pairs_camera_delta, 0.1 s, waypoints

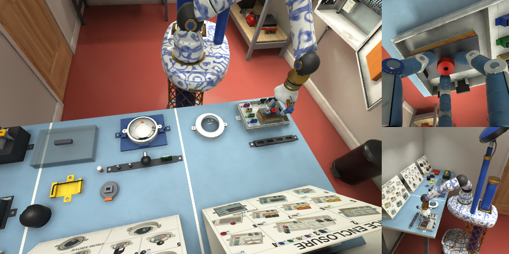R 369 -75 838, -6 54 84, -78 -55 30, 35, tips 0 -25 146, 21 12 146, -23 13 146. Base. Camera 1542, 6 -55 -84

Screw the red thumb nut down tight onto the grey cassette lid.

position x=+1 y=-4 z=-4 rotation rx=+1.7 ry=-16.2 rz=-24.8 grip=-1 thumb thumb_x=+0 thumb_y=+0 thumb_z=+0 index index_x=+0 index_y=+1 index_z=+1 middle middle_x=+1 middle_y=+0 middle_z=+1 | base forward=+0 left=+0 turn_left=+0.0
